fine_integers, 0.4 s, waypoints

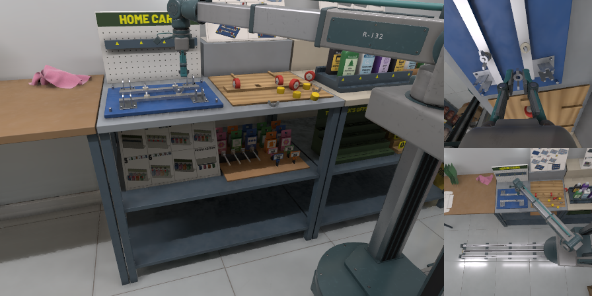R 592 -643 899, -1 1 -100, -16 -99 0, 17. Base. Camera 744 518 1202, -23 -84 -49, -97 25 1
59159,-64277,89918,-31269,2506,132,1685,0,0,0

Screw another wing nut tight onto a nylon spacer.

62802,-66705,87890,-31420,-306,-51,32,7,1,-1
